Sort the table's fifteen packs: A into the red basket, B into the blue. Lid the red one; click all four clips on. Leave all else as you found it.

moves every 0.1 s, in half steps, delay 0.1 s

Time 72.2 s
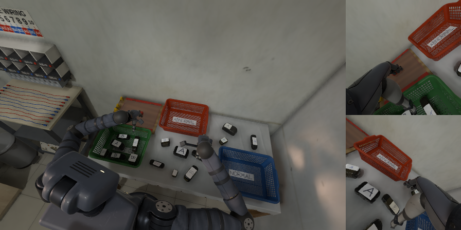C554 R546713347500600500527500596096t515488623i521606624m504606625r487607622l472604602e577694258 L451718392500600500473500404096t515512623i521394624m504394625r487393622l472396602e370702364

hold
B504500505
B513500519
L498502502 B525501538
R498502509 B536502553
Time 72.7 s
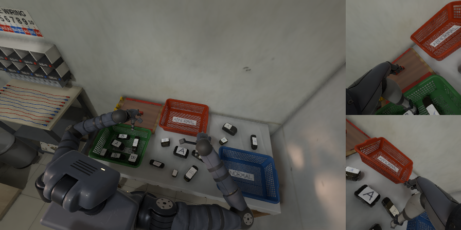C554 R543712353500600501524499597096t515488623i521606624m504606625r487607622l472604602e577693263 L448717395500600501476501403096t515512623i521394624m504394625r487393622l472396602e369702365

R496502509 L496506509 B542502560
L497502505 B543502560
B538502556
B530501545
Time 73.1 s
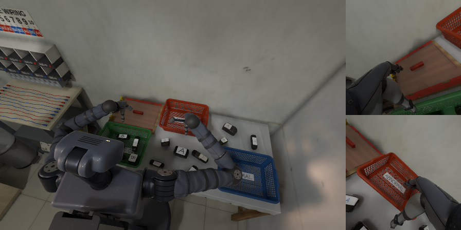C554 R527713389500600500506500600096t515488623i521606624m504606625r487607622l472604602e577694303 L426718414500600500494500400096t515512623i521394624m504394625r487393622l472396602e354702368

R499498496 B519501527
hold
R505498493 L505496495
hold
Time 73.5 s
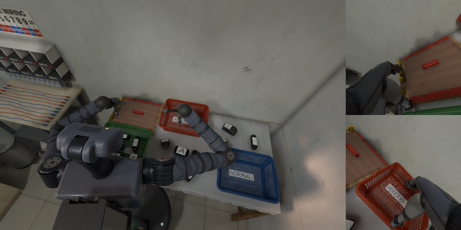C554 R519713402500600500499500600096t515488623i521606624m504606625r487607622l472604602e574694325 L416718419500600500501500400096t515512623i521394624m504394625r487393622l472396602e346702368

hold
hold
hold
hold
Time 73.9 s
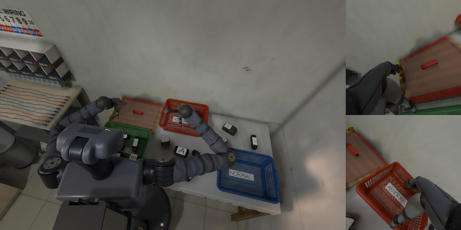C554 R520713401500600500499500600096t515488623i521606624m504606625r487607622l472604602e574693323 L417718419500600500500500400096t515512623i521394624m504394625r487393622l472396602e347702369

hold
R500496500 L500496500
R500490500e500490500 L500490500e500490500
R500480500e500478500 L500480500e500478500
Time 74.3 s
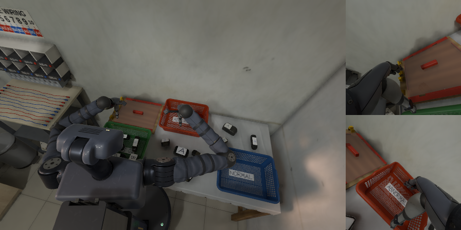C554 R520712401500600500499500600096t515488623i521606624m504606625r487607622l472604602e574693323 L417717418500600500500500400096t515512623i521394624m504394625r487393622l472396602e347702369

R500470500e500468500 L500470498e500470498
R500462500e500460500 L500462498e500462498
R500454500e500456500 L500456500e500456500
R500448498e499456504 L500448500e500452502
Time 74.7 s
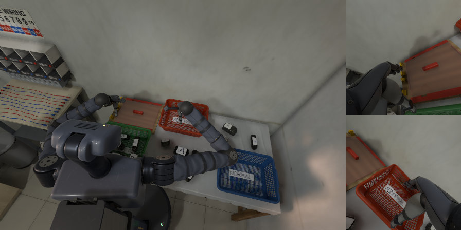C554 R520705401500600500499500600096t515488623i521606624m504606625r487607622l472604602e574687323 L417710418500600500501500400096t515512623i521394624m504394625r487393622l472396602e347695369

R500446498e499458504 L500446500e503452504
R498452500e500456502 L500452500e500456502
R500458500e500458500 L500458500e500460500
R500460500e500460500 L500460500e500460500
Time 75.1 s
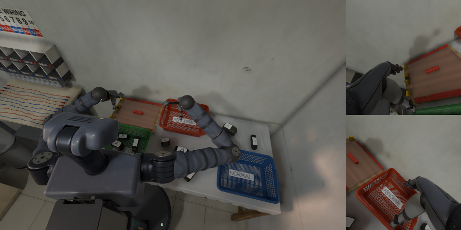C554 R520694401500600500499500600096t515488623i521606624m504606625r487607622l472604602e574678324 L417699418500600500500500400096t515512623i521394624m504394625r487393622l472396602e347685369

R500462500e500460500 L500460500e500460500
R500464500e500460500 L500462500e500462500
R500462500e500462500 L500464500e500462498
R500458500e500458500 L500460500e500458498
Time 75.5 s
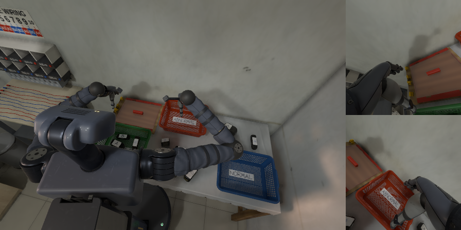C554 R520686401500600500499500600096t515488623i521606624m504606625r487607622l472604602e574669324 L417691418500600500500500400096t515512623i521394624m504394625r487393622l472396602e347677369

R500456500e500456500 L498456500e500456500
R500458498e500458500 L498458500e500458500
R500458498e500460500 L500458500e500458500
R500458500e500458500 L500458500e500458500
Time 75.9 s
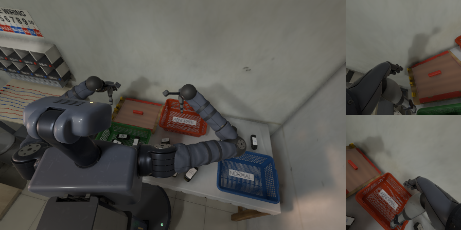C554 R520677401500600500499500600096t515488623i521606624m504606625r487607622l472604602e574660324 L417682418500600500500500400096t515512623i521394624m504394625r487393622l472396602e347668369

R500458500e500458500 L500458500e500458500
R500458500e500458500 L500458498e500458500
R498458500e500458500 L500456498e500458500
R500458500e500456500 L500458500e500458500
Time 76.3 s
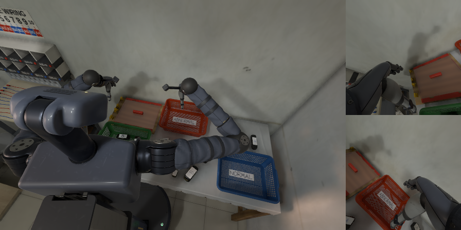C554 R520667401500600500499500600096t515488623i521606624m504606625r487607622l472604602e574651324 L417673418500600500500500400096t515512623i521394624m504394625r487393622l472396602e347659369

R500460500e500458500 L500460500e500460500
R500462500e500460500 L500462500e500462500
R500460500e500462500 L500460500e500462500
R500458500e500460500 L500460500e500460500
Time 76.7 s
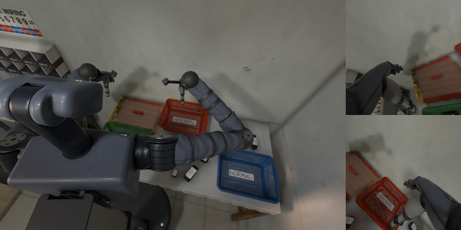C554 R520659401500600500499500600096t515488623i521606624m504606625r487607622l472604602e574642324 L417664418500600500500500400096t515512623i521394624m504394625r487393622l472396602e347650369

R500460498e500460500 L500460500e500460500
R500462498e500462498 L500462500e500462500
R500466500e500460498 L500466500e500462498
R500472500e501460496 L500472500e497464496
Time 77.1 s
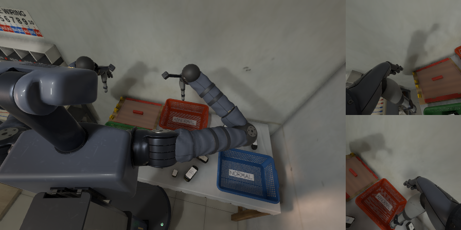C554 R520650401500600500499500600096t515488623i521606624m504606625r487607622l472604602e574634324 L417655418500600500500500400096t515512623i521394624m504394625r487393622l472396602e347641369

R500480500e501472496 L500480498e497476496
Re500488498 L500490498
R500496500
hold
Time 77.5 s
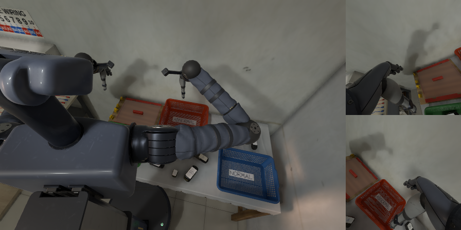C554 R520647401500600500499500600096t515488623i521606624m504606625r487607622l472604602e574628323 L417652418500600500500500400096t515512623i521394624m504394625r487393622l472396602e347636369

hold
hold
hold
R498500498
R491502498499500504500
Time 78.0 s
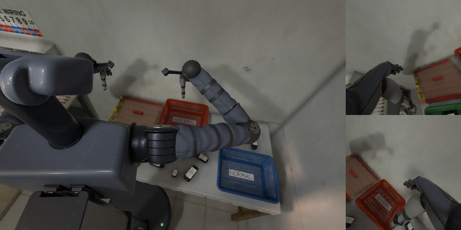C554 R520647401500600500499500600096t515488623i521606624m504606625r487607622l472604602e574628323 L417652418500600500500500400096t515512623i521394624m504394625r487393622l472396602e347636369

R481504498496500513500
R469506496494500524500
R456508493492502532500
R444508487490504541500
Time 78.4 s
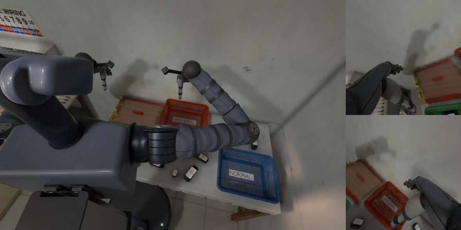C554 R515648400488599497499503600096t515488623i521606624m504606625r487607622l472604602e574629323 L417652418500600500500500400096t515512623i521394624m504394625r487393622l472396602e347636369

R434504485487506549500
R427498480483508558500e493530493
R422488479476510566500
R422476477470512573500
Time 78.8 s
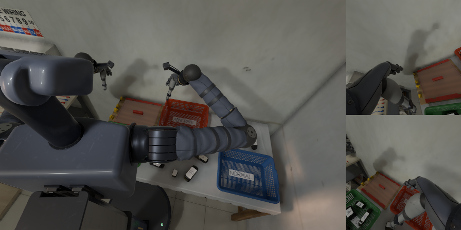C554 R499648396451586488501514599096t515488623i521606624m504606625r487607622l472604602e573634322 L417652418500600500500500400096t515512623i521394624m504394625r487393622l472396602e347636369

R426462478465516580500
R435448480458520588500
R450434485450524596500e488540470
R471422496443528601500e489536464
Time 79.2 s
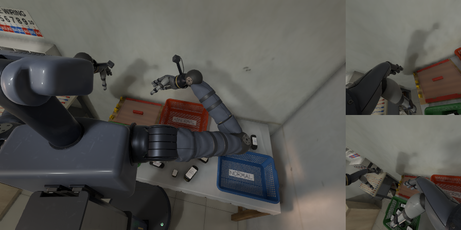C554 R482637391409536480496541591096t515488623i521606624m504606625r487607622l472604602e571643319 L417652418500600500500500400096t515512623i521394624m504394625r487393622l472396602e347636369

R497414507435530605500e486538460
R526412519428528608500e485542456
R557420531421528614500e482540451
R586436542416528619500e481536445
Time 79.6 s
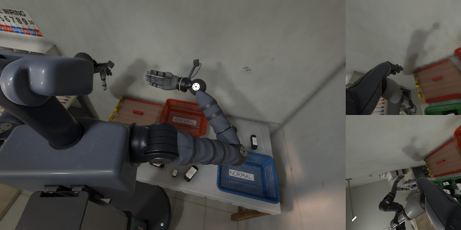C554 R483615395411455504468569565096t515488623i521606624m504606625r487607622l472604602e568650311 L417652418500600500500500400096t515512623i521394624m504394625r487393622l472396602e347636369

R614460549412526623500e482532440
R634492551413524625500e482528440
R646526548413522625500e482522438
R647560540417520625500e484514440
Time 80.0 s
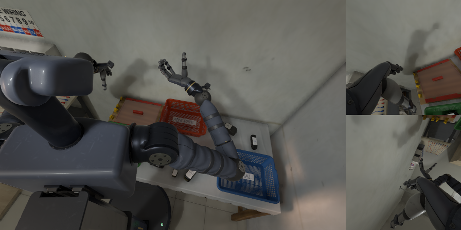C554 R512608407480423560419548534096t515488623i521606624m504606625r487607622l472604602e565657298 L417652418500600500500500400096t515512623i521394624m504394625r487393622l472396602e347636369

R638590530421522624500
R626616518424522621500
R607632505429524616500
R588642493432526609500
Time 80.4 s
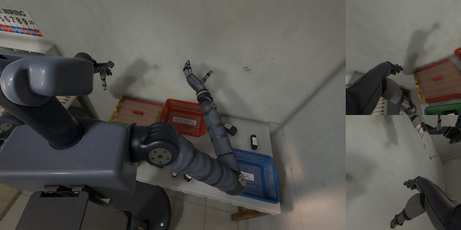C554 R543631414541482589409484538096t515488623i521606624m504606625r487607622l472604602e562658286 L417652418500600500500500400096t515512623i521394624m504394625r487393622l472396602e347636369

R569646480435526603500
R553644467438530596500
R542640455440534589500
R533634440443538583500
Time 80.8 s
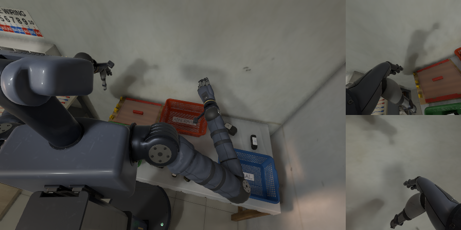C554 R557666408543556570447453570096t515488623i521606624m504606625r487607622l472604602e563654279 L417652418500600500500500400096t515512623i521394624m504394625r487393622l472396602e347636369

R531624429444542576500e504482477
R529610419448546565500e506476476
R530590416453546550500e504478477
R531572420461542538500e500484478
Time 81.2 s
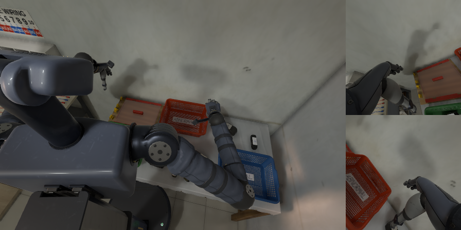C554 R563693390518594530497470595096t515488623i521606624m504606625r487607622l472604602e564650274 L417652418500600500500500400096t515512623i521394624m504394625r487393622l472396602e347636369

R530554427467538527500e500486480
R526540438473532520500e500486482
R521528451480526514500e499488486
R515518464485518509500e500492490
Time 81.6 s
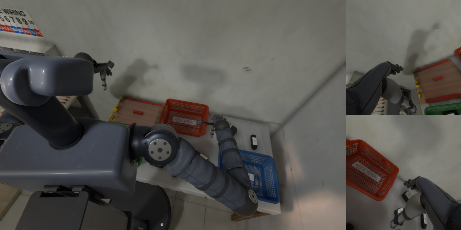C554 R569704374503600505526494596096t515488623i521606624m504606625r487607622l472604602e563647269 L417652418500600500500500400096t515512623i521394624m504394625r487393622l472396602e347636369

R508510480493510504500e501494496
Re502496498
hold
hold
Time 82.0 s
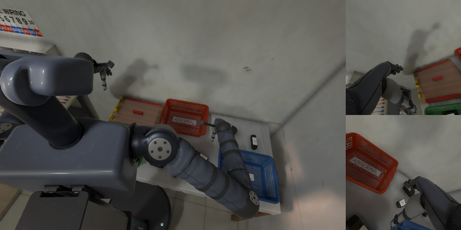C554 R570706371500600500533500594096t515488623i521606624m504606625r487607622l472604602e563646268 L417652418500600500500500400096t515512623i521394624m504394625r487393622l472396602e347636369

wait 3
Ri501500500r500492501l500498501
Ri502500500m501500500r500462496l502480507
Ri502500500m502500500r502437471l505449498
Rm502500500r502447450l507438471
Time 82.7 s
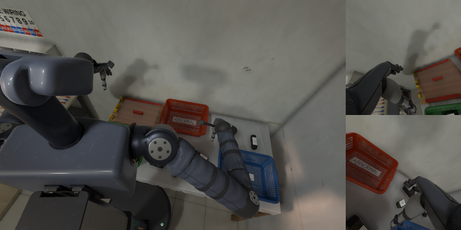C554 R570706371500600500533500595096t515488623i522605624m505606625r487580621l473591608e563646268 L417652418500600500500500400096t515512623i521394624m504394625r487393622l472396602e347636369

Rr502474452l505459452
Rr501496473l502486462
Rl500500485
Rl501500497
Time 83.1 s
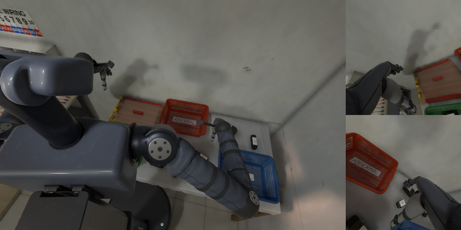C554 R570706371500600500533500595096t515488623i523606624m506606625r490540568l478538563e563646268 L417652418500600500500500400096t515512623i521394624m504394625r487393622l472396602e347636369

R491504496t500505501i501493501m500495500r500500499l500501497
R476510493
R459518488t500505501m500495500l500501498
R444524485t500505501i500499500m500499500
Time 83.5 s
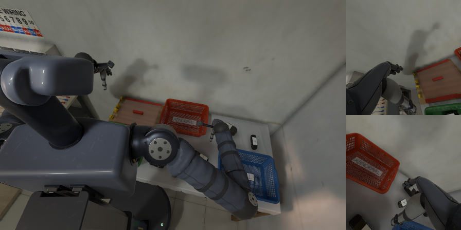C554 R567707370500600500533500595093t515492624i524599625m506602625r490540566l478539560e562647267 L417652418500600500500500400096t515512623i521394624m504394625r487393622l472396602e347636369

R431530481t500510502i499496501m500496501r500500498l501500498
R422534477t500501500i499500500m500498500r500500499l501500500
R415538474498500500500i500501500
R411538475r500500501l500500501
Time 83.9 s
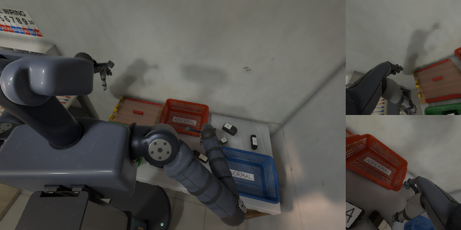C554 R551714365500600500533500594085t515498625i523597626m506599626r490540565l479539559e555654263 L417652418500600500500500400096t515512623i521394624m504394625r487393622l472396602e347636369

R412538477
R414540476
R422542477
R433544483
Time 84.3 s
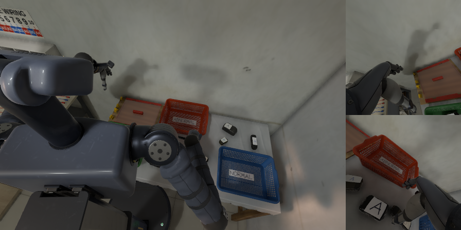C554 R533723360500600500533500594089t515495624i524599626m506599625r490540566l479539560e542664259 L417652418500600500500500400096t515512623i521394624m504394625r487393622l472396602e347636369

R451548487e455522491
R469548490e469516496
R482544493e477512498
R491536498 L500500500
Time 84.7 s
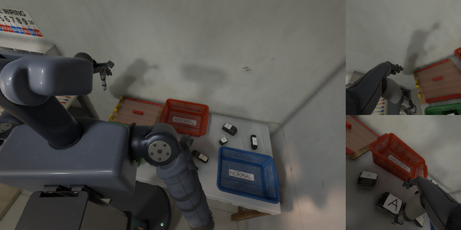C554 R523733358500600499533501595089t515495624i524599626m506599625r490540566l479539560e532669257 L417652418500600500500500400096t515512623i521394624m504394625r487393622l472396602e347636369

R496522499
hold
hold
R502500500
hold
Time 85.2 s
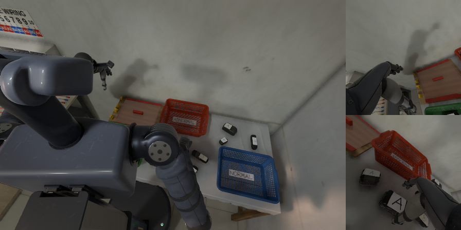C554 R522737357500600500533500595089t515495624i524599626m506599625r490540566l479539560e529671257 L417652418500600500500500400096t515512623i521394624m504394625r487393622l472396602e347636369

hold
R500500500
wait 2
R501518496t500505500i500495500m500495500
R500534492
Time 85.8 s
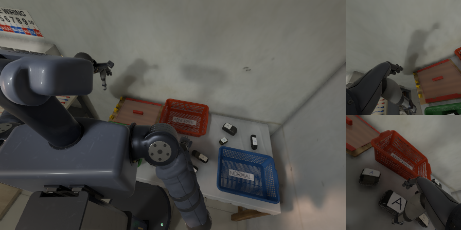C554 R523737357500600500533500595089t515495624i524599626m506599625r490540566l479539560e530671257 L417652418500600500500500400096t515512623i521394624m504394625r487393622l472396602e347636369

R499542494t500505500m500495500
R499542496t500504500i500496500m500495500
R500534498t500505500i500496500m500495500
R500524500t500505500i500496500m500495500
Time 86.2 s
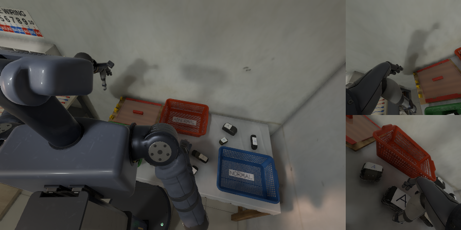C554 R523745356500600499533501595077t515501624i524593626m506593625r490540566l479539560e527672257 L417652418500600500500500400096t515512623i521394624m504394625r487393622l472396602e347636369

R500512500t500504500i500496500m500495500
R500504500t500504500i500496500m500495500
Rt500504500i500496500m500495500
R500500500500502500500t500504500i500496500m500495500
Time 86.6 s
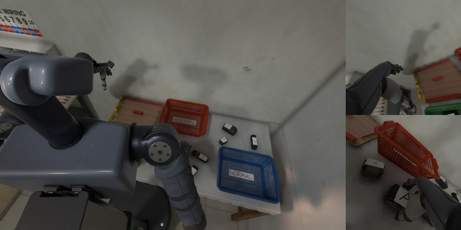C554 R523748356500600500533500595065t515506624i524587626m506586625r490540566l479539560e526673258 L417652418500600500500500400096t515512623i521394624m504394625r487393622l472396602e347636369

Rt500504500i500496500m500495500
Rt500504500i500495500m500495500
Rt500504500i500495500m500495500
Rt500504500i500495500m500501500
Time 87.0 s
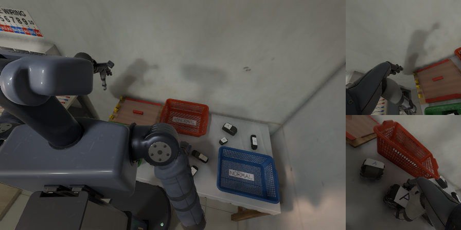C554 R523749356500600500533500594055t515511624i524582626m506581625r490540566l479539560e525674258 L417652418500600500500500400096t515512623i521394624m504394625r487393622l472396602e347636369

Rt500499500i500495500
Rt500503500i500499500m500497500
Rt500511499i500496499m500493499r500501498l500500498
Rt501518498i499493499m500490498r500500497l501500497
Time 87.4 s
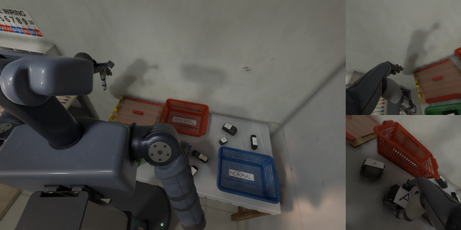C554 R523748356500600500533500594054t515511625i524579626m506580625r490540566l479539560e525674258 L417652418500600500500500400096t515512623i521394624m504394625r487393622l472396602e347636369

R500496500t501518498i499492499r500500497
R500480500t501519497i499491499m500490498r500500497l501501497
R500460500r500500497
R500440500r500500497l500500498
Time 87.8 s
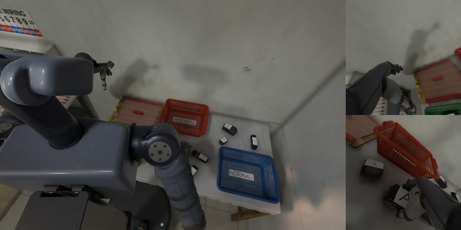C554 R523747356500600499533501594050t515513624i524579625m506578625r490540563l479539556e526673257 L417652418500600500500500400096t515512623i521394624m504394625r487393622l472396602e347636369

R500424502r500500497l500500498e529480492
R498410511500498500500
R493406524500496500500r500501497l500501498
R485414548500496500500
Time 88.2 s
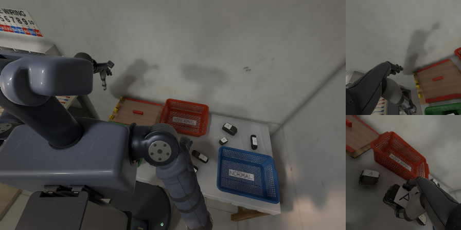C554 R523731357500600500533500594050t515514624i524579625m506578625r490540559l479540554e531670256 L417652418500600500500500400096t515512623i521394624m504394625r487393622l472396602e347636369

R481428569500496500500
R476448584498494500500r500501499l500501499
R472466595
R471482600500496500500
